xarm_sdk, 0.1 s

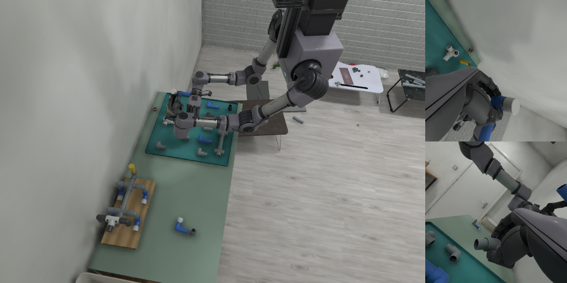R 502 -16 175, 18 62 -76, 11 76 64, 26, tips 15 25 124, 22 64 124, 5 68 125, -12 42 56, -28 40 51. L 595 -53 352, -24 -86 45, -48 51 71, 26, tips 10 -27 123, 22 -66 126, 5 -71 127, -12 -43 55, -28 -41 51. Base. Camera 555 1012 1428, -9 -57 -82, -99 11 3
right.set_servo_cartesian([502.1, -16.3, 175.2, 140.0, 4.0, 168.4])
right.set_gripper_position(235)
right.move_thumb(15.1, 24.7, 123.8)
right.move_index(22.0, 64.2, 124.4)
right.move_middle(5.0, 68.1, 125.1)
right.move_ring(-11.7, 42.4, 55.9)
right.move_little(-27.7, 39.8, 51.1)
left.set_servo_cartesian([595.4, -53.2, 352.2, 57.5, -32.2, 3.1])
left.set_gripper_position(232)
left.move_thumb(10.3, -27.2, 123.1)
left.move_index(22.1, -65.9, 125.7)
left.move_middle(5.0, -70.7, 127.3)
left.move_ring(-11.8, -42.9, 55.2)
left.move_little(-27.8, -40.6, 50.8)
base.move(0.0, 0.0, 0.0)

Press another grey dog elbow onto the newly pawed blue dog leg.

right.set_servo_cartesian([496.1, 11.8, 216.4, 127.6, 12.2, 172.6])
right.set_gripper_position(103)
right.move_thumb(16.3, 41.7, 119.0)
right.move_index(21.6, 57.7, 122.6)
right.move_middle(5.0, 57.8, 121.2)
right.move_ring(-11.6, 42.5, 55.8)
right.move_little(-27.3, 39.1, 51.7)
left.set_servo_cartesian([598.5, -47.5, 373.8, 48.3, -28.9, 9.8])
left.set_gripper_position(96)
left.move_thumb(14.1, -46.4, 117.7)
left.move_index(22.1, -58.2, 123.5)
left.move_middle(5.0, -58.9, 123.5)
left.move_ring(-11.8, -43.0, 55.1)
left.move_little(-27.5, -40.2, 51.2)
